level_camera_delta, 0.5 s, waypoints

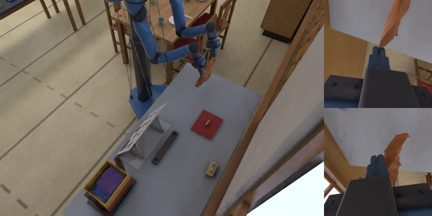R 290 1247 1199, 34 93 -13, -76 36 54, 2. L 405 1235 1373, 26 93 -26, -80 36 49, 2. Base. Camera 1531, 0 82 58, 100 0 0

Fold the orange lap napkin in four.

R526503482500500499498 L529503482499500499498 B500500500
